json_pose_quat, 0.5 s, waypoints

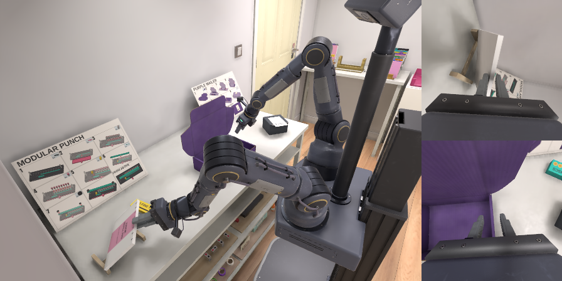R 490 -186 959, 48 -10 -87, -18 -98 1, 36. L 530 503 928, 75 61 -28, 22 18 96, 16. Base. Camera -8 797 1594, 49 -69 -54, -84 -54 -6
{"right": {"position": [0.490, -0.186, 0.959], "rotation": [0.029, 0.964, -0.085, 0.249], "gripper": 0.036}, "left": {"position": [0.530, 0.503, 0.928], "rotation": [0.258, 0.343, 0.722, 0.543], "gripper": 0.016}, "base": [0.000, 0.000, 0.000]}

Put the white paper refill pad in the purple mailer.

{"right": {"position": [0.489, -0.187, 0.959]}, "left": {"position": [0.531, 0.503, 0.929], "gripper": 0.010}}
